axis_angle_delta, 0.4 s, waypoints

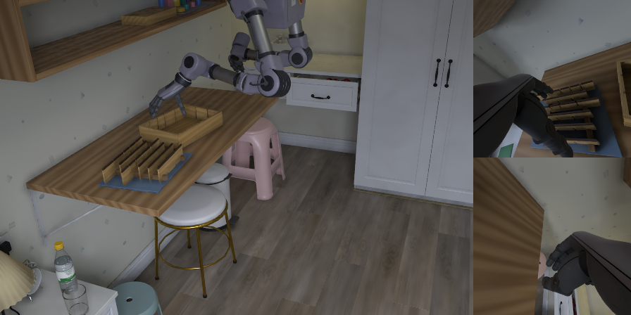R 333 -387 1054, -17 -41 -90, 89 -46 4, 20, tips 15 29 124, 22 63 125, 5 64 126, -11 40 66, -27 38 59. L 306 367 1099, 7 -2 -100, -86 -51 -5, 96, tips 15 12 123, 26 -105 124, 5 -106 125, -16 -106 122, -40 -102 103. Base. Camera -663 1859 1757, 38 -81 -44, -92 -40 -4

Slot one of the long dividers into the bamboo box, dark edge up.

right position: -4.6 0.0 -2.1; rotation: -0.44 0.46 0.77 14.9; gripper: 1.4; thumb: 0.0 0.4 -0.1; index: 0.0 -0.3 0.0; middle: 0.0 -0.3 -0.1; ring: 0.0 0.1 0.0; little: 0.0 -0.1 0.0
left position: 0.0 0.0 0.0
